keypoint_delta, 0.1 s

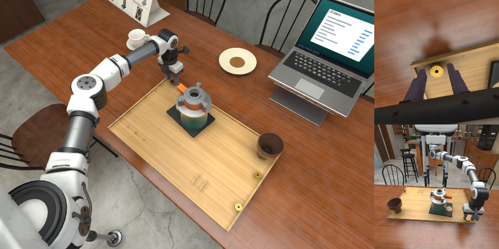R -86 767 695, 0 100 -1, 74 -1 -67, 41. Base. Camera 1537, -2 86 51, 100 2 0

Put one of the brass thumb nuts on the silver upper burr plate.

R500510500500500500500500500 B500500500
